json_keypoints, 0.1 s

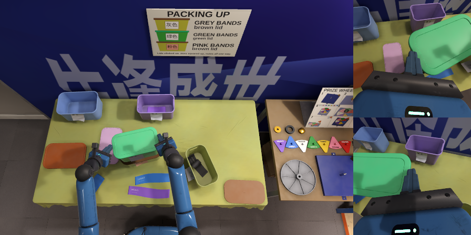R 706 -33 1059, 70 37 -61, 48 -88 1, 0. L 642 223 1059, 69 -23 -69, -34 -94 -3, 0. Base. Camera 332 -127 2247, 38 1 -93, 2 -100 0
{"right": {"points": [622.3, -77.5, 1132.9, 701.3, -24.4, 1059.1, 710.8, -42.0, 1059.4]}, "left": {"points": [559.5, 249.6, 1141.4, 638.9, 213.2, 1058.4, 645.7, 232.0, 1059.1]}, "base": [0.0, 0.0, 0.000]}

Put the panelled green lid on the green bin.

{"right": {"points": [625.3, -73.4, 1133.7, 699.8, -20.3, 1055.3, 709.7, -38.1, 1055.3]}, "left": {"points": [563.8, 247.4, 1141.0, 638.7, 209.4, 1054.8, 645.5, 228.2, 1054.7]}, "base": [0.1, 0.1, 0.000]}
